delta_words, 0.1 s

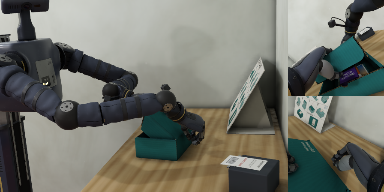R 143 448 1333, -5 88 46, 99 0 11, 0, tips 13 42 123, 22 50 126, 4 50 125, -13 51 122, -27 53 109. L 30 391 1411, 54 81 -22, -76 58 29, 59, tips 15 -16 125, 21 -89 126, 4 -90 125, -12 -90 121, -27 -89 109. Base. Camera 510, -1 21 98, 100 6 0

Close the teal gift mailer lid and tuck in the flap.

R right 0t500500500i499498500m500499499r500500500l500500500 L left 3 down 6 away 1 tipleft 1 close 18t501480496i499523498m500510500r500506500l500504501 B500500500
